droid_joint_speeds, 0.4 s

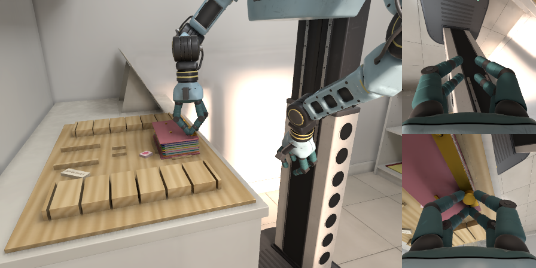R joints 31 31 -69 108 -139 87 100, 346 -62 877, 1 8 -100, -84 54 3, 13, tips 19 -14 129, 19 15 129, -19 5 130, -19 -4 131. L joints 32 45 -114 110 -140 38 3, 73 85 760, -31 -35 -88, 22 -93 29, 19, tips 19 18 131, 19 -18 131, -19 -18 131, -19 18 131. Torso joints 831. Base. Camera 666 633 1140, -43 -84 -34, -89 46 -2

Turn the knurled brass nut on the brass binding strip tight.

[-0.02, 0.02, 0.00, 0.01, 0.00, 0.00, 0.01, 1.00, 0.000, 0.000, 0.000, 0.000, 0.000, 0.000, 0.000, 0.000, 0.000, 0.000, 0.000, 0.000, 0.00, 0.00, 0.00, 0.00, 0.00, 0.00, 0.00, 0.82, 0.000, 0.000, 0.000, 0.000, 0.000, 0.000, 0.000, 0.000, 0.000, 0.000, 0.000, 0.000, 0.000, 0.000, 0.000, 0.000]
